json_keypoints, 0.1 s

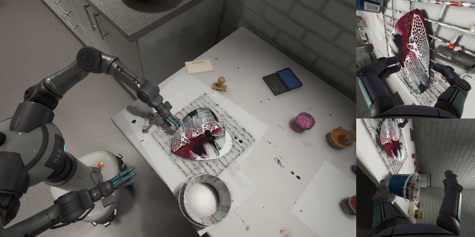R 399 -81 170, 83 52 -17, 15 9 99, 83, tips 0 -50 96, 8 49 97, -8 49 97. L 509 136 56, 57 -43 -70, -55 43 -71, 48, tips 0 32 86, 8 -28 86, -8 -28 86. Camera 527 -203 793, -1 46 -89, 100 5 2
{"right": {"points": [299.1, -143.6, 190.2, 391.7, -85.4, 118.7, 406.8, -76.1, 220.4], "thumb": [0.0, -49.9, 96.1], "index": [7.6, 49.0, 96.8], "middle": [-7.6, 49.1, 96.8]}, "left": {"points": [440.5, 187.1, 140.0, 489.9, 150.9, 31.3, 527.7, 121.1, 80.0], "thumb": [0.0, 31.8, 86.2], "index": [7.6, -28.0, 86.1], "middle": [-7.6, -28.0, 86.1]}}

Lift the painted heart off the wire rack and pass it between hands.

{"right": {"points": [299.1, -143.7, 190.1, 391.7, -85.4, 118.6, 406.8, -76.2, 220.3], "index": [7.6, 49.0, 96.9], "middle": [-7.6, 49.0, 96.9]}, "left": {"points": [463.0, 173.1, 138.8, 498.8, 144.3, 23.2, 538.3, 109.8, 62.6], "thumb": [0.0, 29.6, 84.5], "index": [7.6, -27.4, 84.4], "middle": [-7.6, -27.4, 84.4]}}
